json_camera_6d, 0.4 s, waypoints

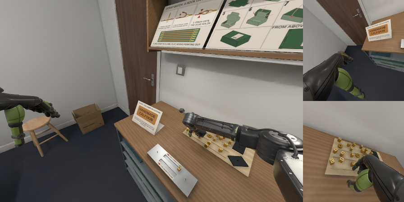R 289 229 692, -4 79 61, 95 -16 28, 21, tips 15 22 125, 15 72 126, 6 43 74, -10 40 66, -22 39 59. L -353 80 320, 0 86 50, 1 50 -86, 96, tips 15 12 123, 21 -106 124, 4 -106 125, -13 -107 122, -28 -104 102. Base. Head 0 30. Camera 616, 0 -86 -51
{"right": {"position": [0.289, 0.229, 0.692], "rotation": [-0.315, -0.592, 0.742, 0.948, -0.160, 0.275], "gripper": 0.021, "thumb": [0.015, 0.022, 0.125], "index": [0.015, 0.072, 0.126], "middle": [0.006, 0.043, 0.074], "ring": [-0.010, 0.040, 0.066], "little": [-0.022, 0.039, 0.059]}, "left": {"position": [-0.353, 0.080, 0.320], "rotation": [1.000, -0.004, 0.005, 0.006, 0.504, -0.864], "gripper": 0.096, "thumb": [0.015, 0.012, 0.123], "index": [0.021, -0.106, 0.124], "middle": [0.004, -0.106, 0.125], "ring": [-0.013, -0.107, 0.122], "little": [-0.028, -0.104, 0.102]}, "base": [0.000, 0.000, 0.000], "head": [-0.006, 0.529]}

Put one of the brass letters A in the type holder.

{"right": {"position": [0.350, 0.188, 0.770], "rotation": [-0.145, -0.675, 0.723, 0.989, -0.071, 0.132], "gripper": 0.021, "thumb": [0.015, 0.022, 0.125], "index": [0.015, 0.072, 0.126], "middle": [0.006, 0.044, 0.074], "ring": [-0.010, 0.040, 0.065], "little": [-0.021, 0.039, 0.059]}, "left": {"position": [-0.354, 0.080, 0.320], "rotation": [1.000, -0.004, 0.005, 0.006, 0.505, -0.863], "gripper": 0.096, "thumb": [0.015, 0.012, 0.123], "index": [0.021, -0.106, 0.124], "middle": [0.004, -0.106, 0.125], "ring": [-0.013, -0.107, 0.122], "little": [-0.028, -0.104, 0.102]}, "base": [0.000, 0.000, 0.000], "head": [-0.006, 0.529]}
